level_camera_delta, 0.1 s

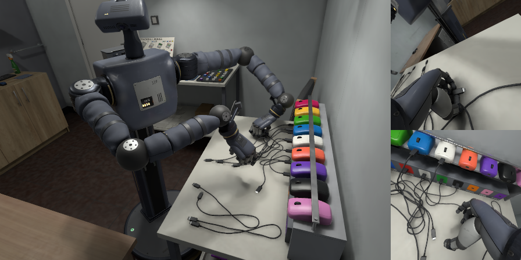R 134 580 738, -5 93 36, 80 25 -54, 50, tips 15 2 124, 15 91 125, 6 43 74, -10 40 66, -21 39 59. L 269 673 1018, -3 100 -1, 99 3 13, 6, tips 17 -32 106, 18 -62 108, 7 -43 74, -9 -40 66, -22 -39 60. Base. Camera 672, -4 51 86, 100 8 0

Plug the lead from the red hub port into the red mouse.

R500500500500500500501t500500500i500500500m500500500r500500501l500500500 L500500501500500500496t500498500i500505500m500500499r500501499l500500500 B500500500
